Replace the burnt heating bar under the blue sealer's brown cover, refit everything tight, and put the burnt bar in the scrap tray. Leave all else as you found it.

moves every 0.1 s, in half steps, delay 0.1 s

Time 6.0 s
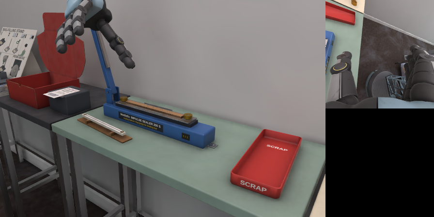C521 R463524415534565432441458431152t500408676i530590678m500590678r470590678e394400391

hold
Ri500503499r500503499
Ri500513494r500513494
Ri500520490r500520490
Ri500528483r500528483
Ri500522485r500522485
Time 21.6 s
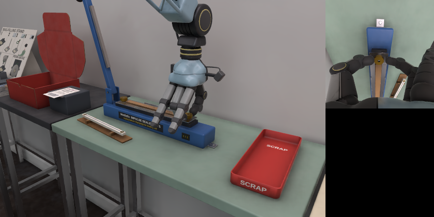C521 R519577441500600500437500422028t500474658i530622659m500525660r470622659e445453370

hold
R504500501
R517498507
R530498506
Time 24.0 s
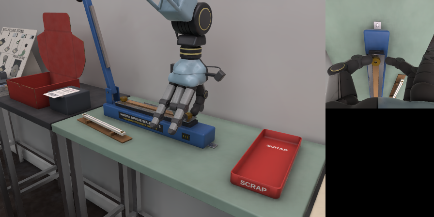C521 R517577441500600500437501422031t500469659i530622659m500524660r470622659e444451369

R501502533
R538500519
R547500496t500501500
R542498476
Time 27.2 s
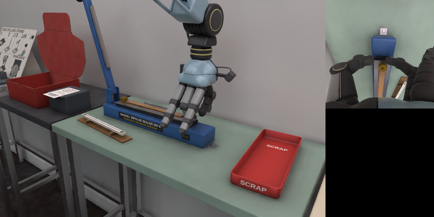C521 R526577438499600500437500422027t500474658i530622659m500524660r470622659e447457371

R461500507m500501500
R476500534
R490502532
R496500509
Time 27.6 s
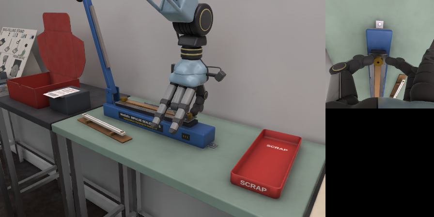C521 R520577441500600500437500422028t500473658i530622659m500524660r470622659e445453370

hold
R500500500
R499500502t500503500i500502498m500497500r500502498
R500502500500498500500t500505500m500495500
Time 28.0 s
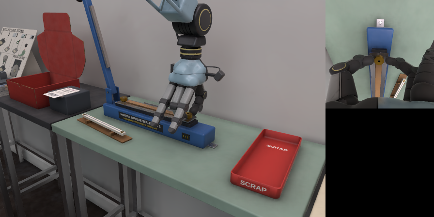C521 R519577441500600500437500422027t500474658i530622659m500524660r470622659e445453370

R500504500500496500500m500495500
R500502500500496500500t500499500i500503497m500495500r500503497
R498500499500494500500t500500499i500503497m500498499r500503497
R498502499500486500500t500503498i500500499m500494497r500500499
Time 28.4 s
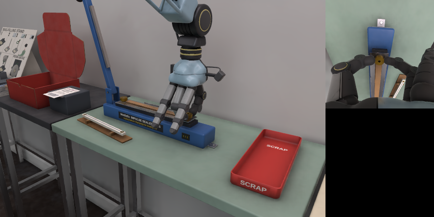C521 R519577441500600500440500420022t500475658i530621660m500520661r470621660e445454370

R500502500500476500500t500506497i500496503m500491495r500496503
R500500500500468500500t500506497i500493505r500493505
R500496500500464500500t500507498i500494504m500490496r500494505
R500492500500464500500i500497502r500496503
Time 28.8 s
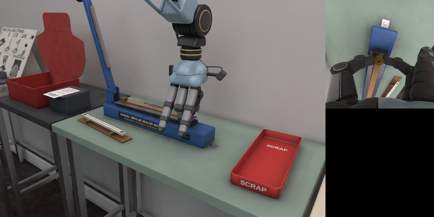C521 R519578441500600500455500411019t500476657i530611668m500519659r470611668e445455369

R500486500500466500500i500499500m500491496
R500478500500474500500r500498501
R501470498500486500500
R508464496500504500500
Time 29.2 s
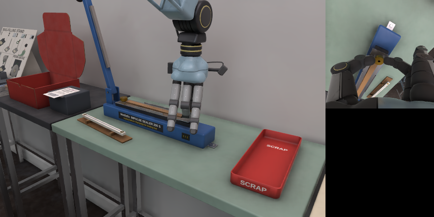C521 R520574441500600500476500403019t500477658i530603673m500519660r470608670e445456367

R516466492500520500500t500506497i500505497r500497502
R521478488500532500500r500495503
R524494487500536500500
R525508486500538500500
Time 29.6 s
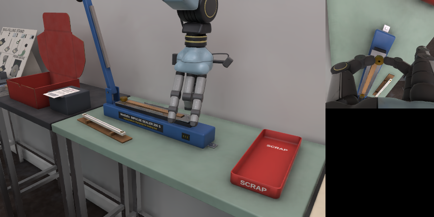C521 R524569438500600500458500409019t500477658i530607671m500519660r470604673e444453368

R521524488500534500500
R517546490500526500500r500498501
R511558495498516499500
R505554496
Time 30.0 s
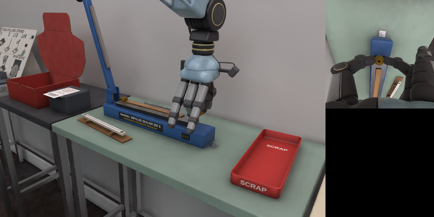C521 R527575436499600500441500419019t500477658i530608671m500519660r470602673e446456369

R500538500501502498500
R498518499r500498501
hold
hold
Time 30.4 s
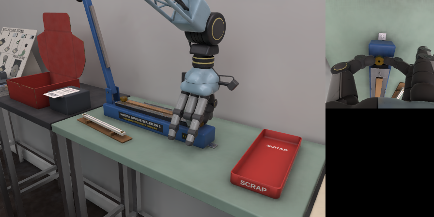C521 R528582436500600500440500420019t500477658i530608671m500519660r470601674e448461370

hold
R500500500
hold
hold
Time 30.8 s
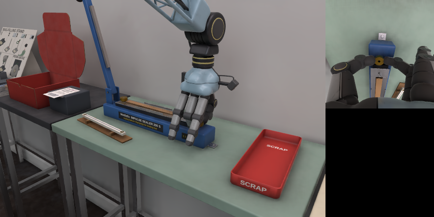C521 R528582436500600500440500420019t500477658i530608671m500519660r470600674e448461370

R500500500500502500500t500504498m500494497r500499500
R500500500500504500500t500501500m500498500r500499500
R500500500500504500500t500499500m500500501r500501500
R499500502500504500500m500501500r500501500
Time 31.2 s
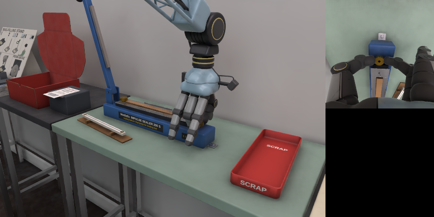C521 R528582436500600500438500421021t500476658i530608671m500520660r470600674e448461370

Rt500499500
Rt500499500m500501499
R500500500t500496500m500503500
Rt500493500i500507495m500507499r500510494
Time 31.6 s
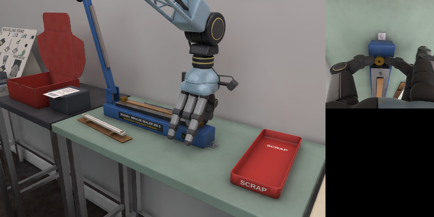C521 R528582436500600500438500422024t500475658i530608671m500522660r470600675e448461370

Rt500494500m500506500r500513492
Rt500501500i500513490m500501500r500513491
R500486500t500499500m500501500r500511492
R499464502t500498500i500509492m500503500r500510492
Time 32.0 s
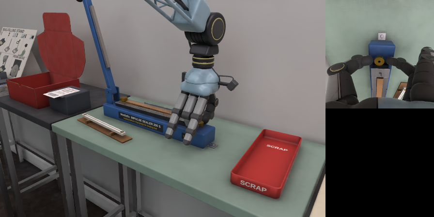C521 R528582436500600500438500422032t500471658i530618663m500526660r470614666e448460370

R487444508501500496500i500505495r500510492
R469434520504500491500i500505496r500507494
R447442536507500483500i500503497
R428456550511500478500
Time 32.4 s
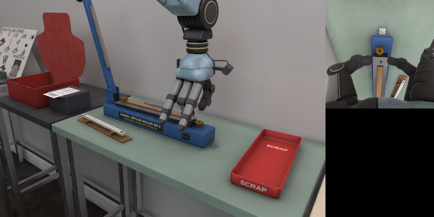C521 R524571439505600502438505422038t500469657i530620661m500530660r470623658e444452369

R416474561513498475500i500505496r500501499
R409484563513498475500i500505496
R407490566513498482500
R408494568511498491500i500504497
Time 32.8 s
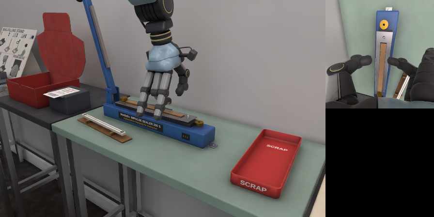C521 R504565454524596512441524423038t500468658i530623659m500530660r470625657e431429372

R412498565508498503500
R413502568504498512500
R413504568498498520500
R414508569493498527500
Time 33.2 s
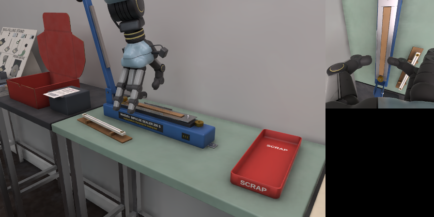C521 R488565466520597515441525423038t500468658i530624658m500530660r470625657e429425377

R420512566490498532500
R422516565490498532500
R435526554492498529500
R452536540494500523500
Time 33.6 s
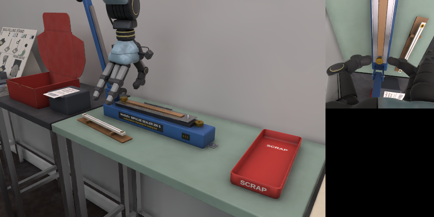C521 R469569480498600508438505421038t500468658i530624658m500530660r470625657e436433387

R474542523498500513500
R489544509
R497532500
R501514498500500500500
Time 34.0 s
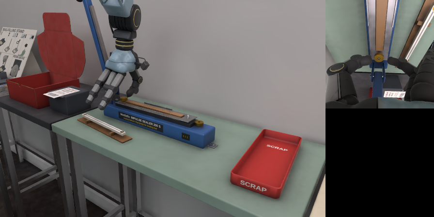C521 R465578483492599507438500421038t500468658i530624658m500530660r470625657e440440390

R500502500
hold
hold
R498500499t500501500
R487498498t500504500m500496500
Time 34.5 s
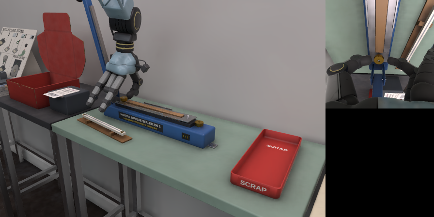C521 R465578483492599507438500421038t500468658i530624658m500530660r470625657e441440390

R476498500t500505500m500495500
R467498509
R471498521t500501499i500500499m500499499r500499501
R499500533t500503498i500497502m500497498r500494505
